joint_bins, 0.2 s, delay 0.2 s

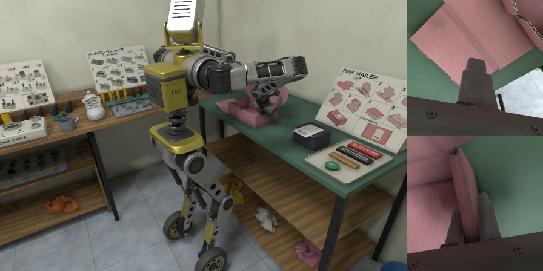R joints 92 24 -125 104 50 -59 104, 481 -106 23, 47 -4 -88, -8 -100 0, 9. L joints 99 43 -114 95 95 -72 -7, 470 213 100, 0 0 -100, -83 -55 0, 0. Torso joints 415. Base. Camera -533 -935 642, 49 72 -48, 81 -59 -6

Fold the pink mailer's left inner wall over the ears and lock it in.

126 127 128 127 127 129 129 15 122 137 122 115 130 137 169 0 131 128 128 128
